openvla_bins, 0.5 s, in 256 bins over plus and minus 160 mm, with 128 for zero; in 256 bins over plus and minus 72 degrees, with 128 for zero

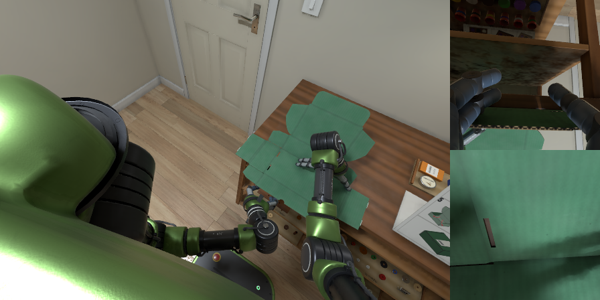R 400 108 828, 7 43 90, -82 -49 30, 126, tips 0 -105 125, 12 103 128, -12 102 129. L 160 171 805, 44 -21 87, -82 -50 29, 49, tips 0 34 146, 12 -33 147, -12 -33 147. Base. Head 33 57. Camera 1550, 0 -54 -84

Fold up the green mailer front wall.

128 128 128 128 128 128 255 128 129 128 128 127 128 128 128 129 149 77 102 128 131 132 101 128 128 128 128 128 128 128 128 127 128 128 128 128 128
